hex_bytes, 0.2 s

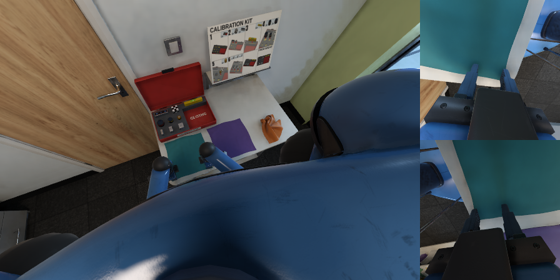R -12 843 226, 0 100 0, -32 0 95, 45. L -211 847 159, 0 100 0, 33 0 -95, 45. Base. Head -22 66. Camera 864, 0 91 41, 100 0 0

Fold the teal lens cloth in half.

7FF7E782B7FE8017E584A8007FF807800800800845800800800800800
